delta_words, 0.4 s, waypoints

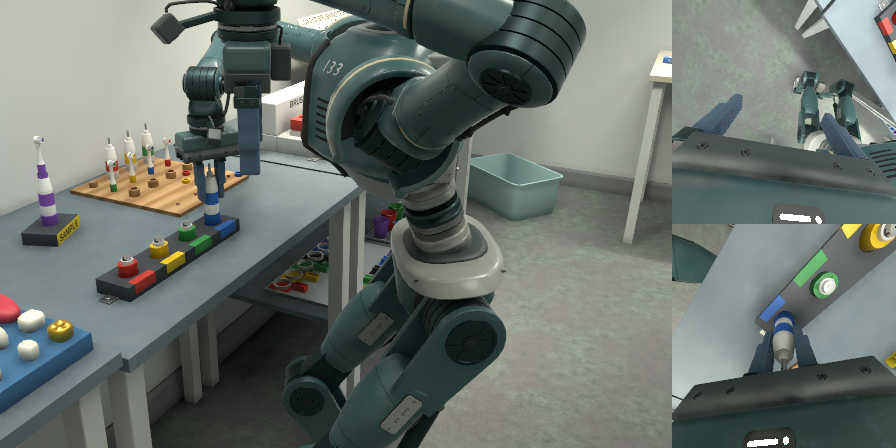R -233 492 1262, 0 100 0, -85 0 -52, 26. L -92 243 767, 0 100 0, -8 0 100, 110. Base. Camera 1381, 1 40 92, 100 -1 0

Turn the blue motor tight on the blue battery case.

R down 1 cw 56 close 4 L right 0 B500500500
